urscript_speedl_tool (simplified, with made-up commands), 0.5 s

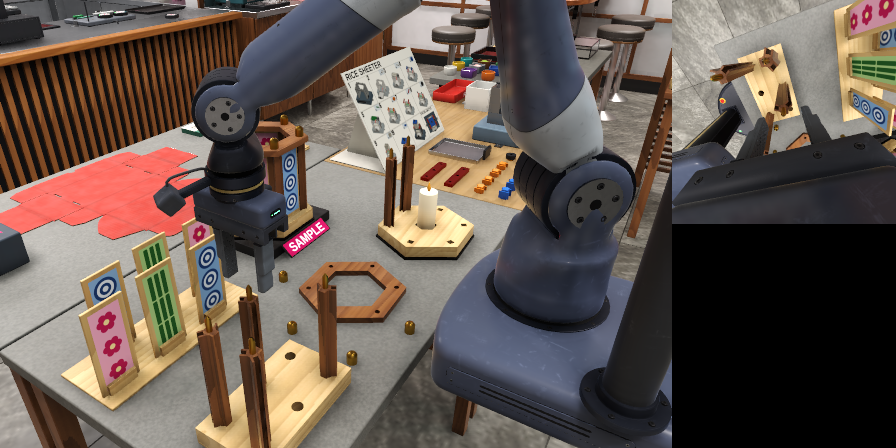R -118 396 568, 0 100 1, -84 0 55, 50. Base. Camera 628, 0 49 87, 100 1 0

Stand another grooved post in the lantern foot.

speedl(in_tool([0.005, 0.000, 0.098, 0.00, 0.02, 0.00]), a=5)
rq_move(140)
set_base([0.000, 0.000, 0.000])
